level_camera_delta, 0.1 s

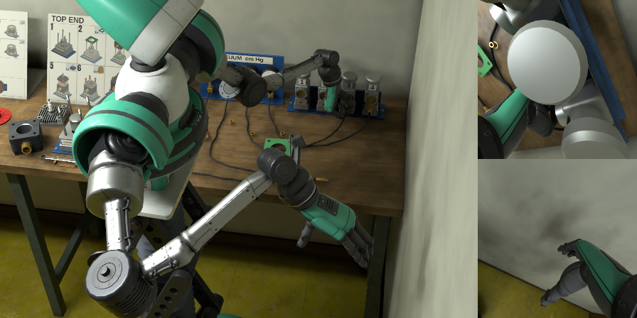R 141 961 880, 0 100 0, 97 0 -24, 96, tips 15 -12 123, 21 106 124, 4 106 125, -13 107 122, -28 104 102. L 316 1336 1797, 79 60 -11, 61 -79 11, 0, tips 16 -49 98, 20 -47 108, 6 -45 63, -10 -43 56, -22 -42 51. Base. Camera 1382, -2 64 76, 100 4 0

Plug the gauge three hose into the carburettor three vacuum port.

R498499501500500500500 L490502496500500501500t503497501i502508488m500500502r500500502l500501502 B500500500
